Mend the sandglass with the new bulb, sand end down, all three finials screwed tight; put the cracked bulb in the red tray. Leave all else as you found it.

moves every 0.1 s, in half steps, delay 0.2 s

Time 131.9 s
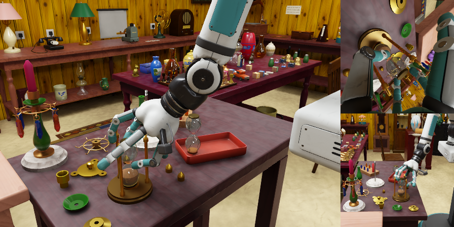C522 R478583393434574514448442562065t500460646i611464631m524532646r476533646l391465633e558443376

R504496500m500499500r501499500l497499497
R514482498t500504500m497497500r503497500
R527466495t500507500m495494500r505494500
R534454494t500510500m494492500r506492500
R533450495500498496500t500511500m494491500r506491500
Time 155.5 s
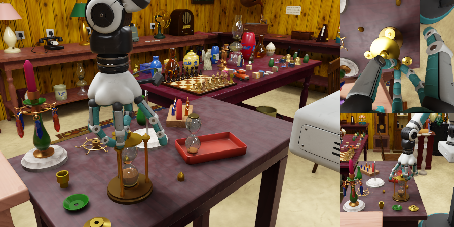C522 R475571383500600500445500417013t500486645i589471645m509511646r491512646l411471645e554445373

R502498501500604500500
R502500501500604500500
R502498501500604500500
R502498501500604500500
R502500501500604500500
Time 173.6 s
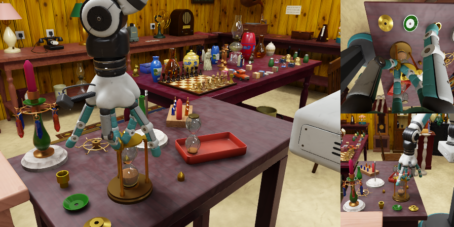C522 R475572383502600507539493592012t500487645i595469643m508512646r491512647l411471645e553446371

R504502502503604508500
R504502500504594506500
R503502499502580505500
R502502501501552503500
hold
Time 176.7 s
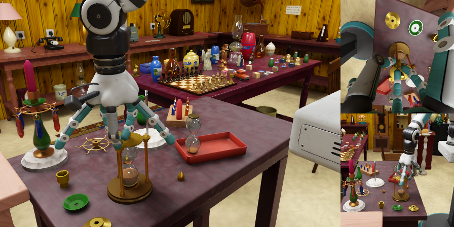C522 R475571383502600507474494596022t500481647i612464630m511515646r489515647l389464631e554445371

R502502501500426496500
R503504499499454497500
R504502500499478497500
hold
hold
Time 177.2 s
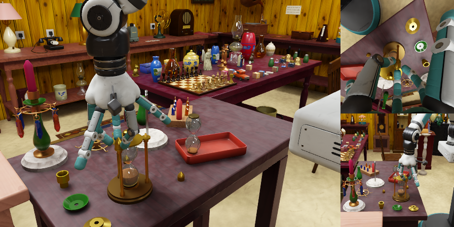C522 R475572383502600507424497565022t500481646i613464629m511515646r489515647l387463629e554446371

Rt500501500m499499500r501498500
R503498499499502502500t500505500m497496500r503496500
hold
R502498501502502501500t500505500m497496500r503495500
Rt500501500m499499500r501499500
R503500499500506500500t500506497i499500501m497496497r503495497l502501502
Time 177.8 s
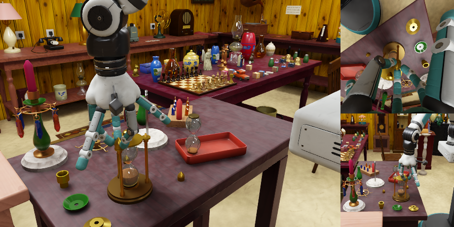C522 R475572383502600507425497566015t500484647i613464629m509513647r491513647l387463629e554445371

R504500500499518502500t500511493i496501503m494493494r506492493l505502505
R504500500501532503500t500514491i493502506m492490493r508489492l506502505
R503500499501550503500l506502505
R503500499500560504500i494502505r506489493l506502505
R502502501500558504500t500512493i494502505l506502505
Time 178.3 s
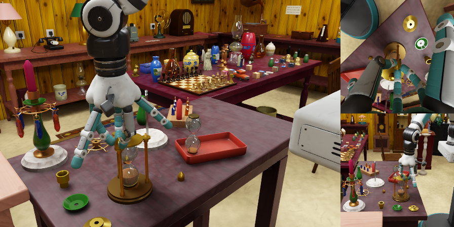C522 R475572383502600507443496582012t500486646i607465634m509511646r493512646l393465634e553446371

R502502501501548503500i494502505l506502505
R502502501501528503500i494502504l505502504
Ri497501502
hold
R502502501500500500500i497501502r505489494
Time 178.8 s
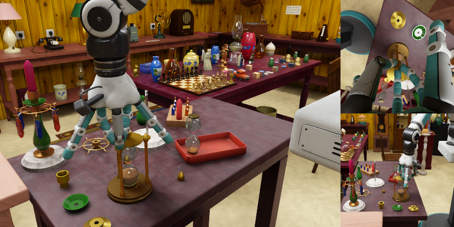C522 R475572383502600507475494597012t500486646i599468641m510511646r493512646l400468640e553446371

R503502499500504500500m491492494
R503502499499522502500
R502502501501540503500
R502502501501552503500
R502502501500552504500m489493493r503488494
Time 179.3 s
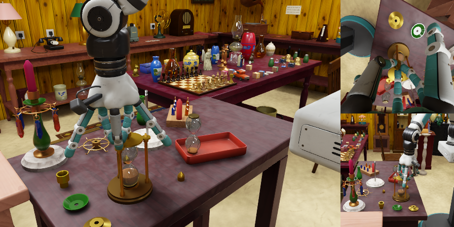C522 R475572383502600507491494599013t500486646i596469642m511510646r494513646l401468641e553446371

R502502501501534503500
Rt501512493m487494493r501487494
hold
hold
R502500501499494502500t500506497m494497497r501493497
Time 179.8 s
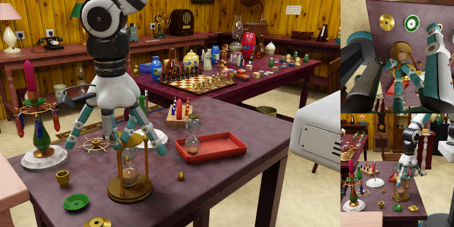C522 R475572383502600507517493598013t500486646i596469642m512510646r495513646l401468641e553446371

R502498501500490500500t500501500m500499500r501500500
R502498501500492500500t500499500m500501500r500501500
R500498500m500501500r499501500
Rt500499499
Rm500501499r499500499
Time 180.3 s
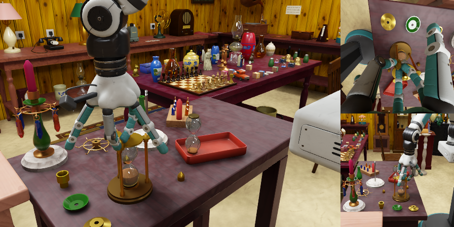C522 R475572383502600506511493599016t500484646i596469642m513511647r494515647l401468641e554446371

Rt500495500i501500499m503505500r496504500l499500499
Rt500492500i509497494m502506500r493506500l494498495
Ri510497493m501506500r493504500l491497493
Rt500497500i510497493m500504500l491497493
R504494500t500500501
R504478500i504499497m500501501r500499501l492497493
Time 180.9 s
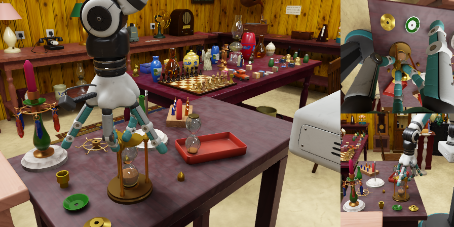C522 R475572383502600506511493599029t500477646i604466637m514517646r488519646l398467638e553446371

R502460501i504499497l492497493
R502456505500502500500i504498496r500499500
R502456514i504498496
R500444529500506500500
R500428544500510500500
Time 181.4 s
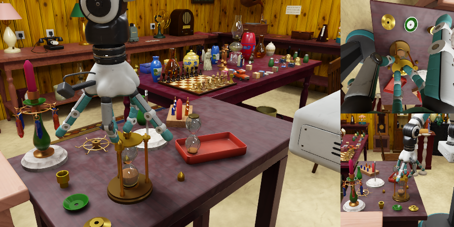C522 R475564384502600506512493599030t500477647i608465633m514518647r487518647l388464630e558443372

R499420555500512500500i504499496
R498420565500512500500
R497430573500514500500
R496444575500516500500
R496472571502514501500
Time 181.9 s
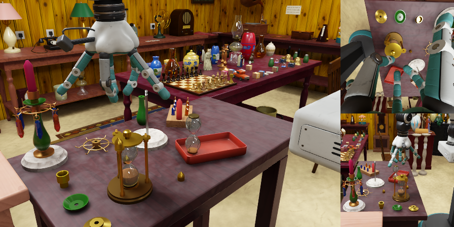C522 R474545399502600506522494597030t500477647i609464632m514518647r487518646l387463629e563439376

R498500565503512499500
R497536558501510498500
R498564552500508500500
R501586540499502502500
R502594529499496502500
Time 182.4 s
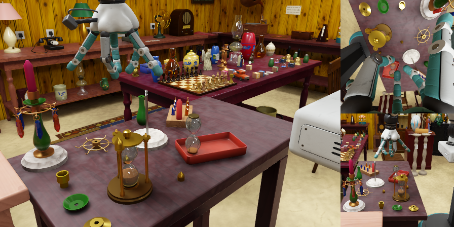C522 R472545417504600506533493594030t500477647i609464632m514518647r487518646l387463629e558444384

R502600521499490502500
R501600516497484503500
R504602511497482503500
R503600508497482503500
R502598505497484503500
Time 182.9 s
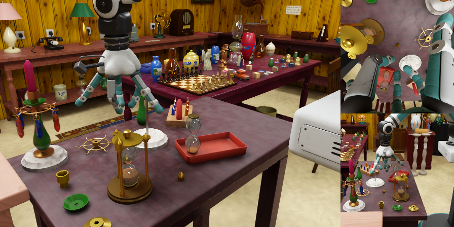C522 R472572424502600503526496597030t500477647i609464633m514518647r487518646l387463629e548455391

R503592503497484503500
R504576502497486503500
R502554501498490504500
R503528499
hold
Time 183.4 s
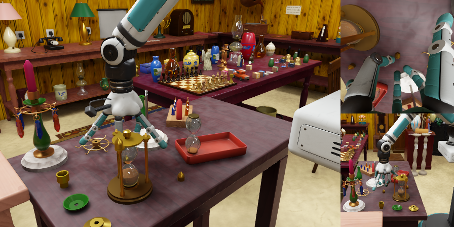C522 R472597425501600500511500599030t500477647i609464633m514518647r487518646l387463629e540466395

hold
hold
R500514500500498500500
R499532502
R500534500
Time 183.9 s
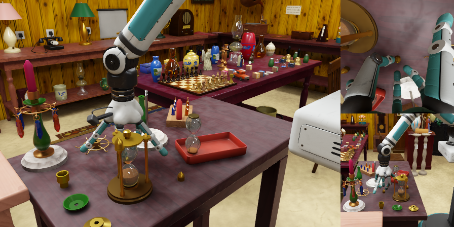C522 R472600425500600500510500599030t500477647i609464633m514518647r487518646l387463629e540468396

R502522501
R504510500
hold
R503498499
hold
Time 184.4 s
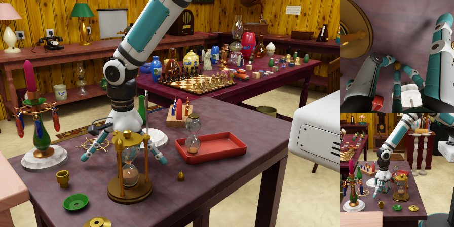C522 R471607425500600500509500600030t500477647i609464633m514518647r487518646l387463629e538471397

Rt500502500m498499500r501499501
Rt500506500m496496500r503496501
Rt500509500m494493500r505494500
Rt500506500m496495500
Rt500506499m496495499r504495499
Rt500502499m499498499r501498499
Rt500507496i502499498m496495496r503495496l501500501
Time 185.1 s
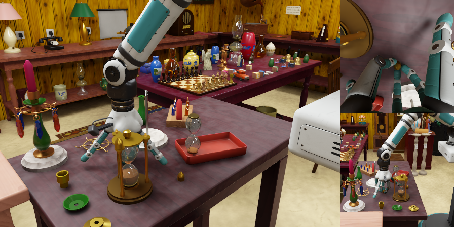C522 R471607425500600500509500600016t500485647i609464633m510513648r490514647l387463629e538471397

Rt500512493i499500501m493491494r506491494l504501504
Rt500515491i496501503m492489492r508489492l507502506
Ri494502504r508490493l507503506
Ri494502505m493490493l506502505
Ri494502504l506502505
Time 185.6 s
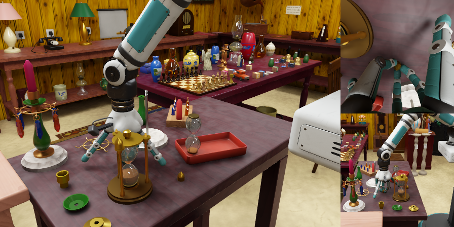C522 R471607425500600500509500600013t500486646i605466636m508512646r491512646l393465635e537471397

Ri494502504r507490494l506502504
R503494499i497501502
R503480499500494500500
R503460499500484500500l505502503
R503432499500458500500l506502504
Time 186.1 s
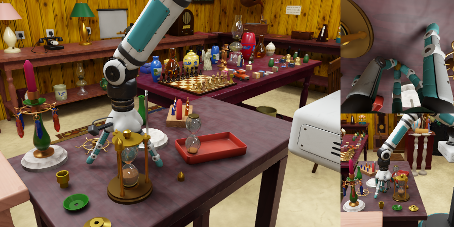C522 R471605425500600500508500600013t500486646i596469643m508512646r491512646l401468640e538470396

R502410496500432500500
R501398494500418500500
R502394492500410500500
R502392490500408500500
R503394488501408498500
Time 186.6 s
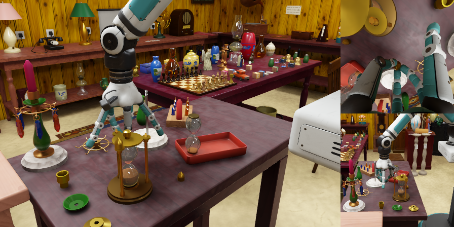C522 R471582424499600500447499585013t500486646i597468642m508512646r491512646l407470644e547457392

R502394486501408498500
R501394483499408497500
R501394483498406499500
R502394481500406500500
R503394479500406500500
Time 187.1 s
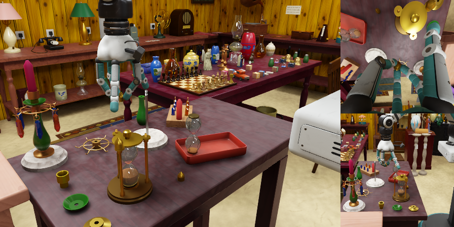C522 R471553420500600500401500512013t500486646i597468642m508512646r491512646l407470644e557446386

R502396477501406498500
R501398474500408500500
R502402472500408500500
R502412468500416500500
R503430466500426500500
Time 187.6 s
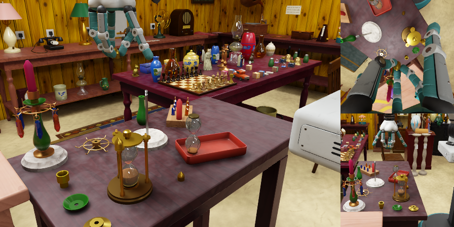C522 R471524413500600500428500430013t500486646i597468642m508512646r491512646l407470644e566439381

R502462468501442498500
R500494471500454500500
R503534475498448499500
R504566478498434499500
R501588483500420500500
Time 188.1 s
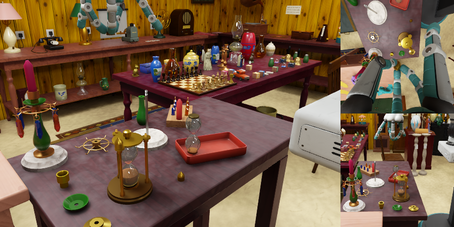C522 R471518405500600500479500402013t500486646i597468642m508512646r491512646l407470644e567437378

R503598488500412500500
R504602491500410500500
R503604495499410502500
R503600497499412502500
R505594498501416503500
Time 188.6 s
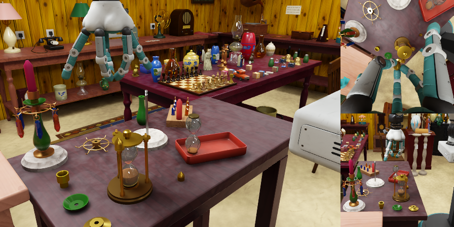C522 R470546402501600500557499418013t500486646i597468642m508512646r491512646l407470644e560442378

R503576497501430503500
R503554499500450500500
R503526499500474500500
hold
R504496500
